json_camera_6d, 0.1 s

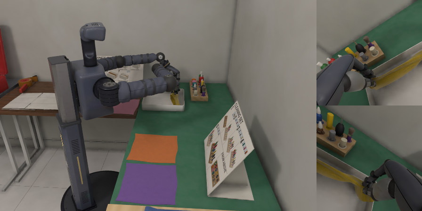R 111 -89 1791, 7 83 55, 99 -2 -10, 0, tips 15 38 125, 24 50 126, 9 52 126, -10 43 56, -22 41 51. L 126 -175 1962, 5 95 30, -99 2 10, 0, tips 17 -40 126, 23 -54 126, 9 -54 127, -10 -43 56, -22 -42 51. Base. Camera 842, -1 -89 -45
{"right": {"position": [0.111, -0.089, 1.791], "rotation": [0.072, -0.557, 0.827, 0.995, -0.021, -0.100], "gripper": 0.000, "thumb": [0.015, 0.038, 0.125], "index": [0.024, 0.050, 0.126], "middle": [0.009, 0.052, 0.126], "ring": [-0.010, 0.043, 0.056], "little": [-0.022, 0.041, 0.051]}, "left": {"position": [0.126, -0.175, 1.962], "rotation": [-0.091, 0.305, -0.948, -0.995, 0.018, 0.101], "gripper": 0.000, "thumb": [0.017, -0.040, 0.126], "index": [0.023, -0.054, 0.126], "middle": [0.009, -0.054, 0.127], "ring": [-0.010, -0.043, 0.056], "little": [-0.022, -0.042, 0.051]}, "base": [0.000, 0.000, 0.000]}

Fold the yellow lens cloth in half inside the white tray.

{"right": {"position": [0.091, -0.082, 1.795], "rotation": [0.071, -0.553, 0.830, 0.994, -0.027, -0.103], "gripper": 0.000, "thumb": [0.017, 0.064, 0.115], "index": [0.020, 0.038, 0.121], "middle": [0.005, 0.042, 0.120], "ring": [-0.010, 0.044, 0.055], "little": [-0.021, 0.041, 0.051]}, "left": {"position": [0.106, -0.172, 1.968], "rotation": [-0.092, 0.301, -0.949, -0.994, 0.025, 0.104], "gripper": 0.000, "thumb": [0.017, -0.070, 0.114], "index": [0.021, -0.040, 0.121], "middle": [0.005, -0.039, 0.119], "ring": [-0.010, -0.044, 0.055], "little": [-0.022, -0.042, 0.051]}, "base": [0.000, 0.000, 0.000]}
